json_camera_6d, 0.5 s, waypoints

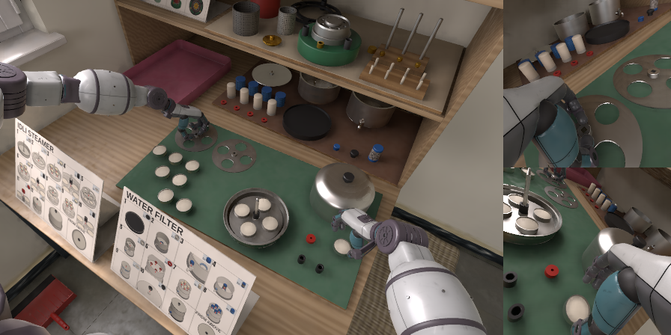R 289 222 929, -4 64 77, -22 -76 61, 70, tips 21 13 154, 34 102 155, 9 103 154. L -232 -135 1277, 11 75 65, -78 47 -41, 9, tips 24 -36 133, 26 -76 135, 8 -54 93. Base. Camera 926, 3 -63 -77
{"right": {"position": [0.289, 0.222, 0.929], "rotation": [-0.976, 0.140, -0.169, -0.216, -0.759, 0.614], "gripper": 0.070, "thumb": [0.021, 0.013, 0.154], "index": [0.034, 0.102, 0.155], "middle": [0.009, 0.103, 0.154]}, "left": {"position": [-0.232, -0.135, 1.277], "rotation": [0.617, 0.457, -0.640, -0.778, 0.473, -0.413], "gripper": 0.009, "thumb": [0.024, -0.036, 0.133], "index": [0.026, -0.076, 0.135], "middle": [0.008, -0.054, 0.093]}, "base": [0.000, 0.000, 0.000]}

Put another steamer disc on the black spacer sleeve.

{"right": {"position": [0.289, 0.222, 0.929], "rotation": [-0.974, 0.142, -0.179, -0.223, -0.761, 0.609], "gripper": 0.070, "thumb": [0.021, 0.012, 0.154], "index": [0.034, 0.103, 0.155], "middle": [0.009, 0.103, 0.154]}, "left": {"position": [-0.226, -0.139, 1.255], "rotation": [0.620, 0.444, -0.647, -0.776, 0.472, -0.419], "gripper": 0.000, "thumb": [0.026, -0.048, 0.129], "index": [0.029, -0.065, 0.130], "middle": [0.008, -0.054, 0.085]}, "base": [0.000, 0.000, 0.000]}
